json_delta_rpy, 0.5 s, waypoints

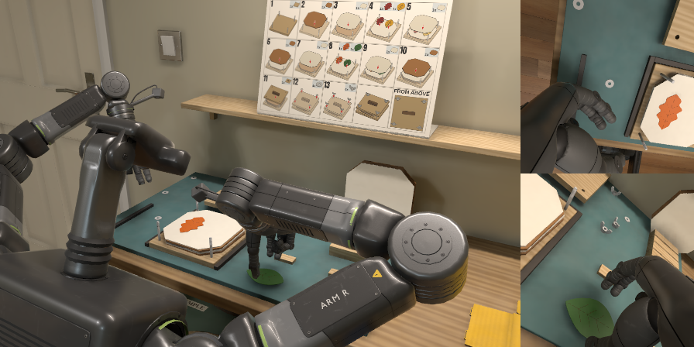R 456 -126 55, 1 0 -100, 100 0 1, 60, tips 15 9 125, 24 85 126, 6 84 125, -10 40 66, -22 39 59. L 526 245 149, -51 -72 -46, -34 -32 88, 37, tips 14 -21 124, 24 -73 125, 6 -73 125, -10 -41 66, -21 -39 59. Base. Camera -238 -512 578, 80 46 -39, 49 -87 -1

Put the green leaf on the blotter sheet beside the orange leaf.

{"right": {"position": {"x": -1.0, "y": -1.2, "z": -28.0}, "rotation": {"roll": -0.1, "pitch": 0.2, "yaw": -0.3}, "thumb": {"thumb_x": 0.1, "thumb_y": -0.1, "thumb_z": 0.0}, "index": {"index_x": 0.0, "index_y": -0.3, "index_z": 0.0}, "middle": {"middle_x": 0.0, "middle_y": -0.3, "middle_z": 0.0}, "ring": {"ring_x": 0.5, "ring_y": 0.4, "ring_z": -0.2}, "little": {"little_x": 1.0, "little_y": 0.0, "little_z": -0.3}}, "left": {"position": {"x": 0.0, "y": 0.1, "z": 0.0}, "thumb": {"thumb_x": 0.1, "thumb_y": -0.2, "thumb_z": -0.1}, "index": {"index_x": 0.0, "index_y": -0.1, "index_z": 0.0}, "middle": {"middle_x": 0.0, "middle_y": -0.1, "middle_z": 0.0}, "ring": {"ring_x": -0.1, "ring_y": -0.1, "ring_z": -0.6}, "little": {"little_x": 0.3, "little_y": 0.1, "little_z": 0.0}}, "base": {"forward": 0.0, "left": -0.2, "turn_left": 0.0}}
